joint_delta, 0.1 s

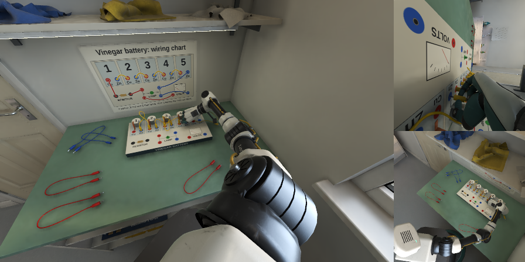R joints 27 52 57 99 -72 -134, 531 -533 907, 74 -6 -67, 8 100 0, 2, tips 18 34 107, 18 57 108, 6 45 62, -10 43 56, -22 42 51. Torso joints 380. Base. Head -50 45. Camera 52 -69 1483, 44 -54 -72, -77 -64 1

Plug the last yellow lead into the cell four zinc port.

R503496491498499493498t501512494i503489494m500500500r500500500l500500500 B500500500
